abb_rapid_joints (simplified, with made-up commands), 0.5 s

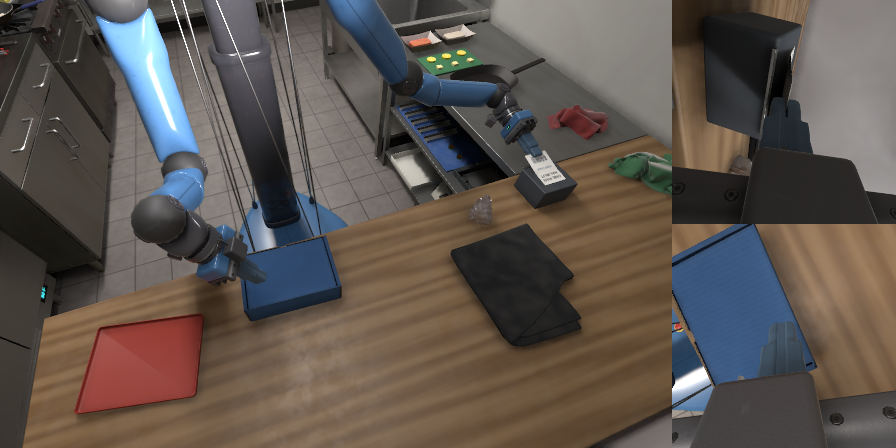R joints 1 21 104 31 -112 -57, 563 -118 952, 16 47 -87, 94 -33 0, 0. L joints 78 29 51 77 -76 -6, 407 719 869, 97 -1 -25, 25 0 97, 0. Torso joints 651. Base. Camera 920 -63 1553, -57 18 -80, 34 94 -3
T_ROB_R: MoveAbsJ [0.9,21.5,104.3,30.6,-112.4,-56.6], v10, fine, tool0;
T_ROB_R: g_MoveTo 0.0;
T_ROB_L: MoveAbsJ [77.7,29.4,51.0,77.1,-76.3,-6.5], v10, fine, tool0;
T_ROB_L: g_MoveTo 0.2;
Set_torso [650.8];
Set_base [0.0,0.0,0.0];

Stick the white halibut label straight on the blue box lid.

T_ROB_L: MoveAbsJ [74.3,18.8,88.1,65.7,-83.3,21.4], v300, fine, tool0;
T_ROB_L: g_MoveTo 0.0;
Set_base [-0.2,0.2,0.0];
